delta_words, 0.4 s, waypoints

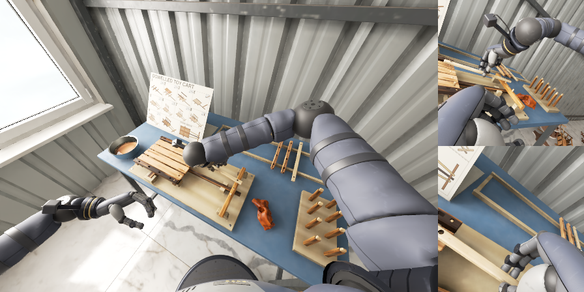R -18 509 362, 1 100 0, 55 -1 84, 10, tips 15 33 124, 23 58 125, 6 58 125, -10 43 56, -22 41 51. L -222 466 142, 80 33 -51, -57 16 -80, 20, tips 15 -29 124, 21 -64 126, 4 -64 125, -12 -65 122, -28 -67 110. Base. Camera 580, 0 73 69, 100 0 0

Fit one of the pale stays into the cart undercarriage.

R down 6 close 10t501512496i499494498m500495498r500500500l500500500 L down 1 open 1t500501501i500501500m500500500l500500500 B500500500
